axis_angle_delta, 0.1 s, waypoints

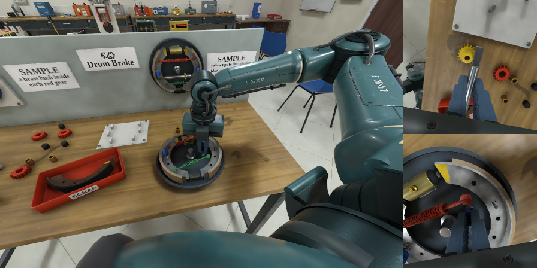R 392 -203 67, 0 0 -100, -55 -83 0, 7. L 544 392 154, 0 0 -100, 96 -30 0, 10. Base. Head -29 43. Camera 102 -40 435, 65 -35 -68, -48 -88 0

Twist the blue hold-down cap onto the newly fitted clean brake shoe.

right position: 0.0 0.0 1.8; rotation: 0.00 -0.01 -1.00 11.1; gripper: 0.0
left position: 0.0 0.0 0.0; rotation: -0.58 0.56 0.58 0.6; gripper: 0.0
base: 0.0 0.0 0.0
head: 0.1 0.0
